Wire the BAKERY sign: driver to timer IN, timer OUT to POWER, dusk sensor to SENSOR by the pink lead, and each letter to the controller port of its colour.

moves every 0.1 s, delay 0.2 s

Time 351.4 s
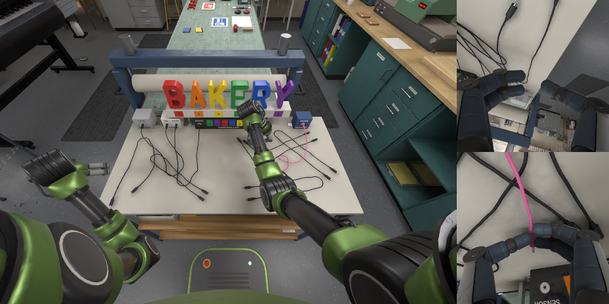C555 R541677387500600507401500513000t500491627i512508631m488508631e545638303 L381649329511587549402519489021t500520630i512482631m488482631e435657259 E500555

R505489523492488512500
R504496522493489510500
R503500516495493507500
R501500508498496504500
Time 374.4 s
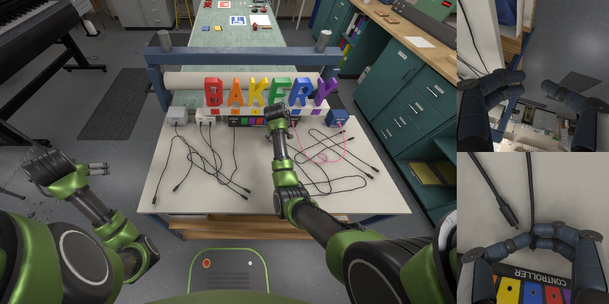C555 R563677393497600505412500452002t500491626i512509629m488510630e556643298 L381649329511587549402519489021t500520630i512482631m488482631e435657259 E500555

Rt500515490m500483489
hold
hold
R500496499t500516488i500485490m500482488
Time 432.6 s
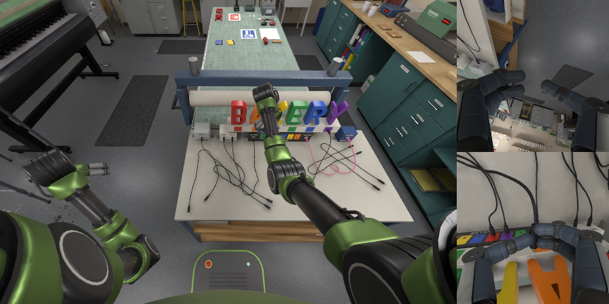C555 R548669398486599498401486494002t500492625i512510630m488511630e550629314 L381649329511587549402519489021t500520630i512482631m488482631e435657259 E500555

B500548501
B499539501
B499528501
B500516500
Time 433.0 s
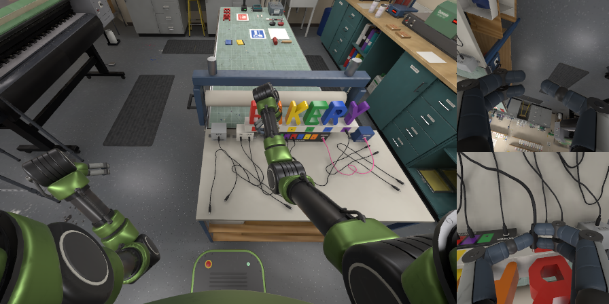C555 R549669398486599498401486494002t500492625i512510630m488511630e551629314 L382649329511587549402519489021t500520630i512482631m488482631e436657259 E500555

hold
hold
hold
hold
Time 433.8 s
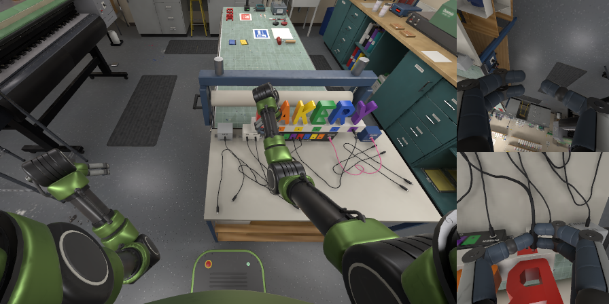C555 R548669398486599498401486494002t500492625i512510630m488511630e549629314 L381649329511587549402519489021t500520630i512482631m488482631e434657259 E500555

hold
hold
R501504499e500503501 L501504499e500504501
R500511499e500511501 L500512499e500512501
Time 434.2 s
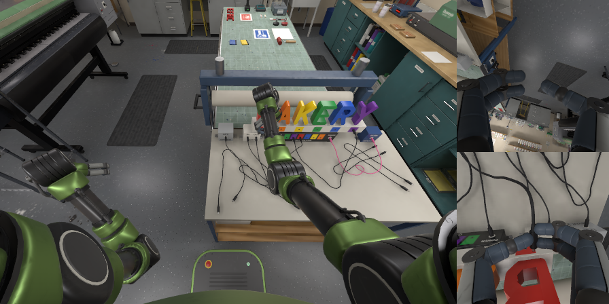C555 R548669398486599498401486494002t500492625i512510630m488511630e550629314 L381649329511587549402519489021t500520630i512482631m488482631e435657259 E500555

R500521498e500520501 L500522499e501521500
R500529499e500525501 L501528499e501527499
R501532499e500528501 L501531499e502529499
R501529499e500528501 L501528499e500529500
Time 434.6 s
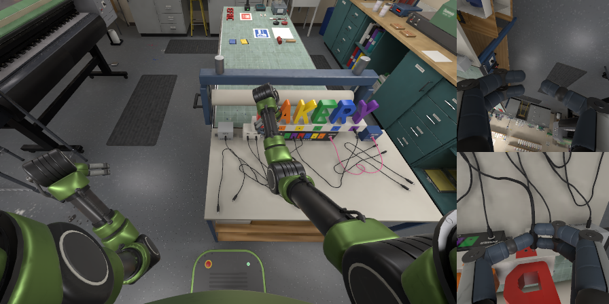C555 R548669398486599498401486494002t500492625i512510630m488511630e550629314 L381649329511587549402519489021t500520630i512482631m488482631e435657259 E500555

R501521499e500524502 L501521499e497525503
hold
hold
hold
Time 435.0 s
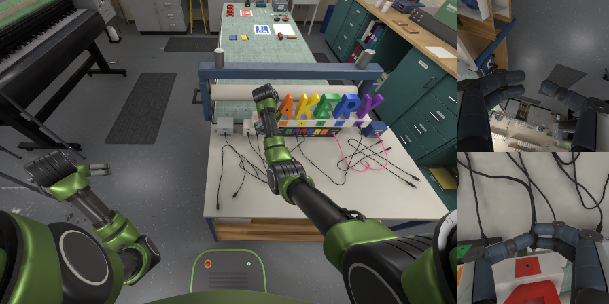C555 R548670398486599498401486494002t500492625i512510630m488511630e550629313 L381650329511587549402519489021t500520630i512482631m488482631e435657258 E500555

hold
R504500506502499500500
R508501514503499500500
R510501520504498500500
R510501521504498500500
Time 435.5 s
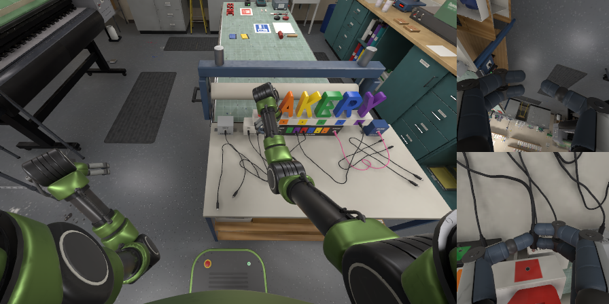C555 R548669398486599499401486493002t500492625i512510630m488511630e550629314 L381649329511587549402519489021t500520630i512482631m488482631e435657259 E500555

R507501518
R504500514
R502499511 L500499498
R501499509
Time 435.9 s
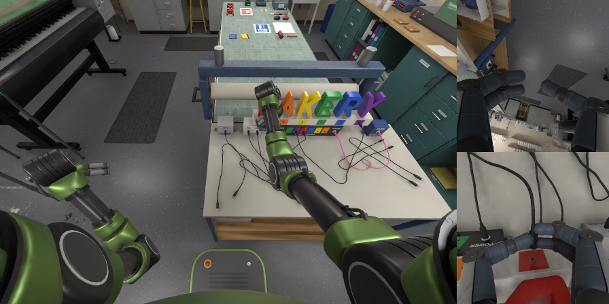C555 R551670405486599502401486491002t500492625i512510630m488511630e551625317 L381649329511587549402519489021t500520630i512482631m488482631e435657259 E500555

R501498508
R501498507
R501497508
R501497509
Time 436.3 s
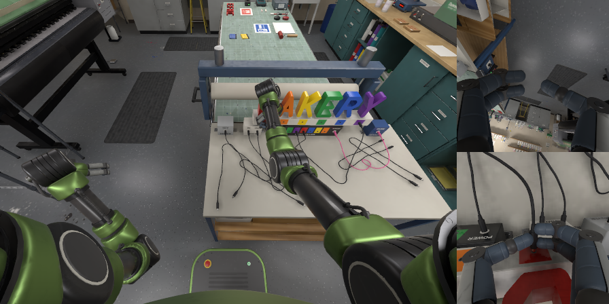C555 R551670408486599502401486491002t500492625i512510630m488511630e551621320 L381649329511587549402519489021t500520630i512482631m488482631e435657259 E500555

hold
hold
hold
hold
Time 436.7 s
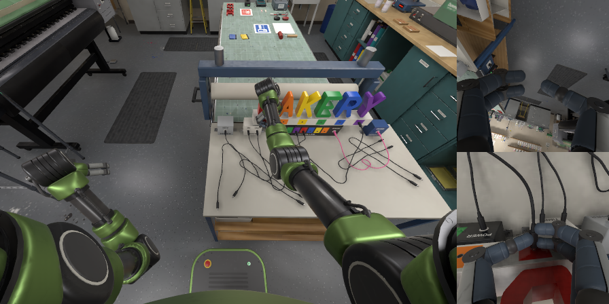C555 R551670411486599502401486491002t500492625i512510630m488511631e551619322 L381649329511587549402519489021t500520630i512482631m488482631e435657260 E500555

R501497507
R501497509
hold
hold
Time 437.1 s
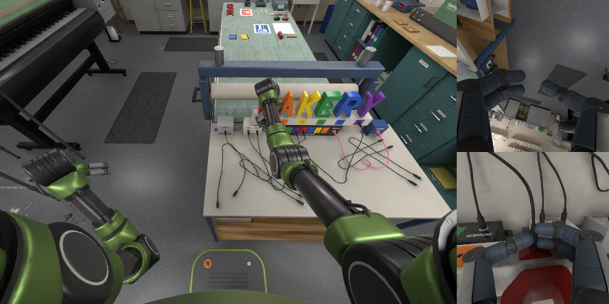C555 R551670411486599502401486491002t500492625i512511630m488511631e551619323 L381649330511587549402519489021t500520630i512482631m488482631e435657260 E500555

hold
hold
hold
R501498502
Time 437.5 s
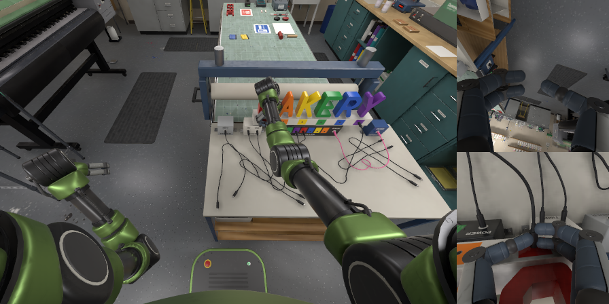C555 R551670412486599502401486491002t500492625i512511630m488511631e551617324 L381649330511587549402519489021t500520630i512482631m488482631e435657260 E500555

R501499498m500482489
Rt500510494i500488493m500487492
Rt500500501i500498498m500497497
Rt500492504i500505500m500505499
Rt500490505i500506501m500506500
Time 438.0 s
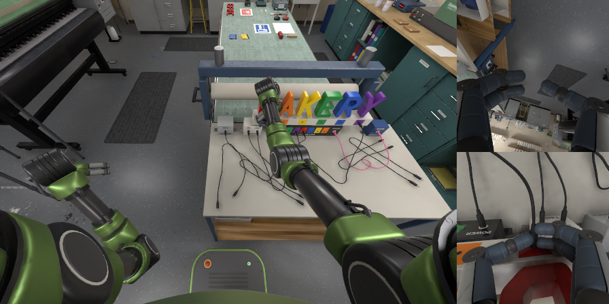C555 R551670411486599503401486491002t500492625i512511630m488511631e551619322 L381649329511587549402519489021t500520630i512482631m488482631e435657259 E500555

Rt500490504i500506500
R500500498t500495502
Rt500499500i500501500
Rm500501500
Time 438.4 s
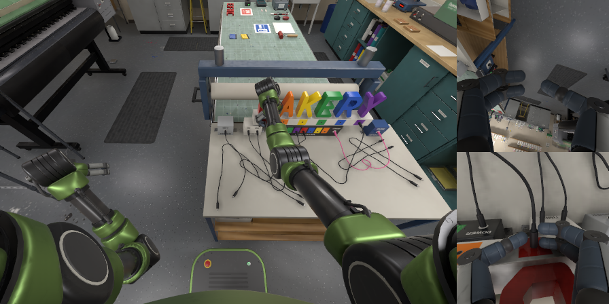C555 R551670411486599503401486491016t500483629i512516631m488516630e551619322 L381649329511587549402519489021t500520630i512482631m488482631e435657259 E500555

hold
Rt500501500m500499500
R501499499m500499500
hold
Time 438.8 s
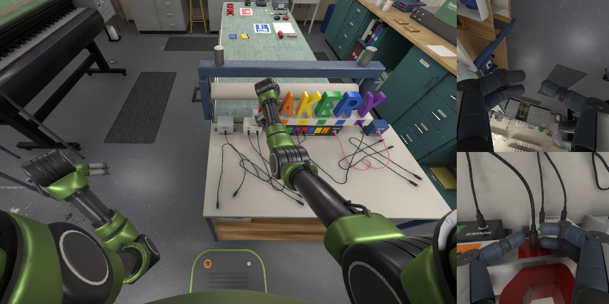C555 R551670411486599502401486491018t500482630i512517631m488517631e551619322 L381649329511587549402519489021t500520630i512482631m488482631e435657259 E500555

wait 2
R502489495
R502480491501502501500t500496500i500504500m500504500
R498474480503510502500t500493500i500507500m500508500
R493475470506519504500t500493500m500507500
R488481462514524506500
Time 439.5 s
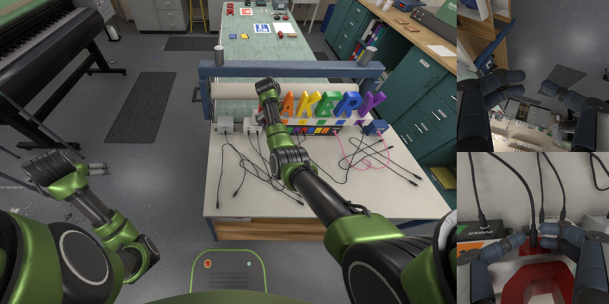C555 R551667410486599503401486491018t500482630i512517631m488517631e551620321 L381649329511587549402519489021t500520630i512482631m488482631e435657259 E500555

R486488458523526508500
R485495457529527510500
R485498457531528513500
R485500459528530517500
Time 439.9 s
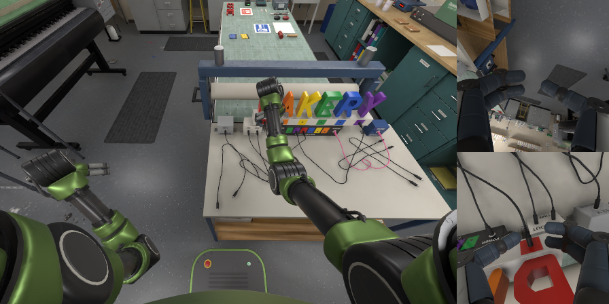C555 R548661401483597519402481511031t500475630i512524631m488524631e551632311 L381649329511587549402519489021t500520630i512482631m488482631e435657259 E500555

R486502462525531521500
R486503465520532524500
R487504467517533527500
R488504470513533529500
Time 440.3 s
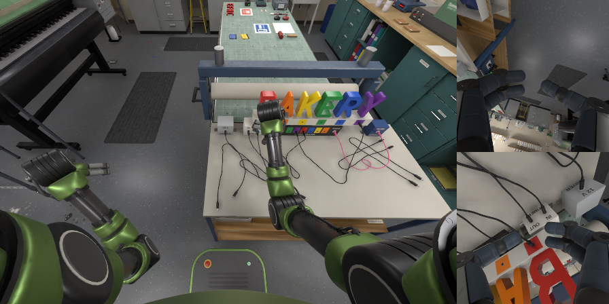C555 R543660389480582554414459531032t500475630i512524631m488524631e552648289 L381649329511587549402519489021t500520630i512482631m488482631e435657259 E500555

R488505471509534530500
R489505473506534531500
R489505474502534531500
R489505475499533531500
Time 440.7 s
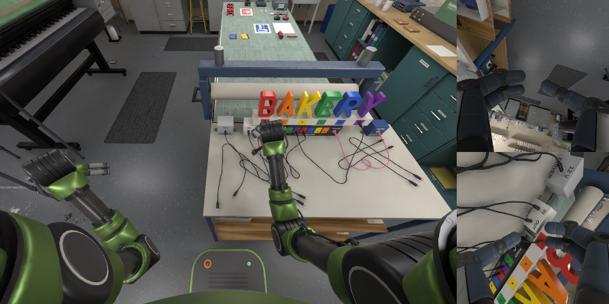C555 R539661380482565574445431548032t500475630i512524631m488524631e554655273 L381649329511587549402519489021t500520630i512482631m488482631e435657259 E500555

R489504476496533531500
R489505477493534531500
R489505477491534530500
R488505476488534529500
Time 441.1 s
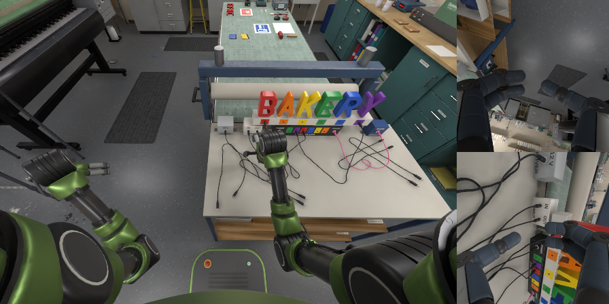C555 R535663372489559580491420559032t500475630i512524631m488524631e555658264 L381649329511587549402519489021t500520630i512482631m488482631e435657259 E500555

R488505475486534527500
R487505475483535525500
R487506474481535523500
R486507474478535520500
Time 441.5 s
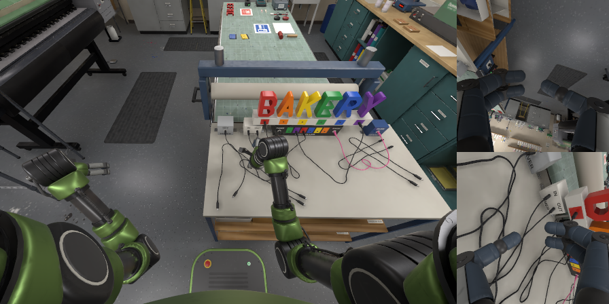C555 R532665365499566575538431562032t500475630i512524631m488524631e556658261 L381649329511587549402519489021t500520630i512482631m488482631e434657259 E500555

R486507473477536518500
R485508472475536514500
R484510470474536512500
R484511469476537511500
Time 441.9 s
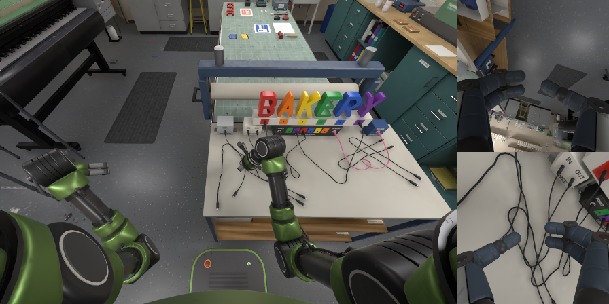C555 R527667357507582557574457552032t500475630i512524631m488524631e555658262 L381649329511587549402519489021t500520630i512482631m488482631e435657259 E500555

R484512469479539511500
R484513468483541512500 L501499499
R484515467486542513500
R484518467488542514500
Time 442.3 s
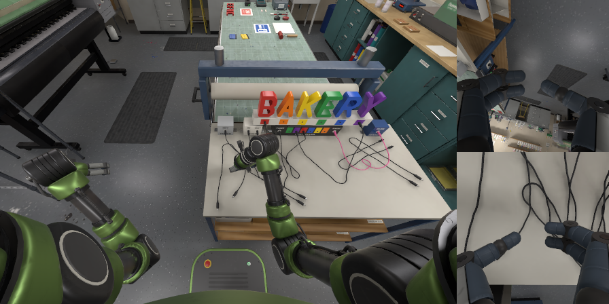C555 R522671347514595529594478526032t500475630i512524631m488524631e554658264 L381649329511587549402519489021t500520630i512482631m488482631e435657259 E500555

R484520466489542514500
R484524467488541514500
R485526468488539513500
R488529474490531510500
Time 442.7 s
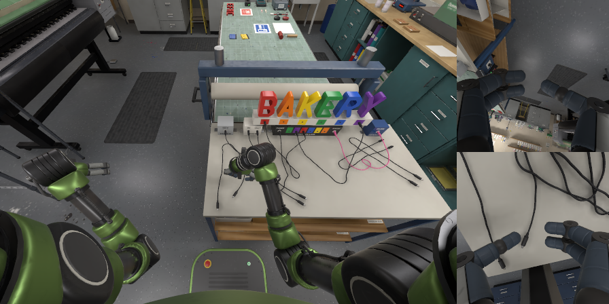C555 R517676337509599510598493483032t500475630i512524631m488524631e556659256 L381649329511587549402519489021t500520630i512482631m488482631e435657259 E500555

R492528481493522507500
R496521488496512504500
hold
hold
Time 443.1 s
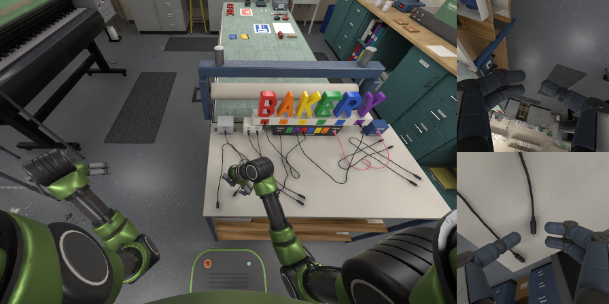C555 R513685328498600496586499448032t500475630i512524631m488524631e559660246 L381649330511587549402519489021t500520630i512482631m488482631e435657259 E500555

hold
hold
hold
R500508499t500505500i500495500m500495500
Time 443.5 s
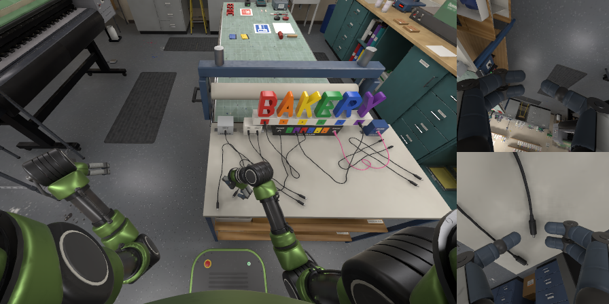C555 R512688326497600495583500444032t500475630i512524631m488524631e560660244 L381649330511587549402519489021t500520630i512482631m488482631e435657259 E500555

R500516499
R500520499t500505500i500495500m500495500
R501518499t500503498i500498499m500498499
R501514499t500501500i500499500m500499500
R501510499i500499500m500499500
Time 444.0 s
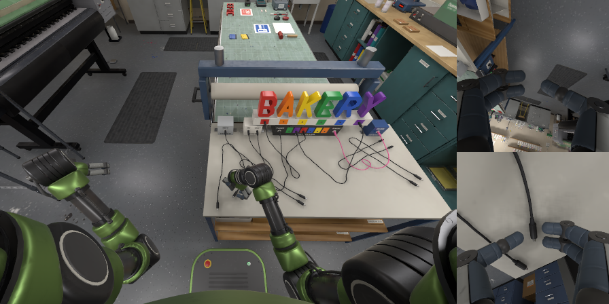C555 R512692326497600495583500445023t500479630i512520631m488519631e560660243 L381649330511587549402519489021t500520630i512482631m488482631e435657259 E500555

R501508499t500500501
R501506499
R501506498
R502507497
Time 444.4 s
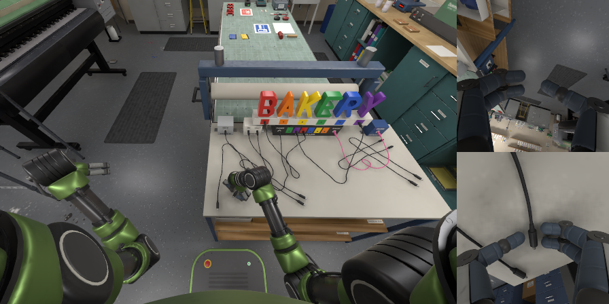C555 R512696326496600495583500445020t500481629i512518630m488518631e561660242 L381649330511587549402519489021t500520630i512482631m488482631e435657259 E500555

hold
Rt500499502i500500501
hold
hold
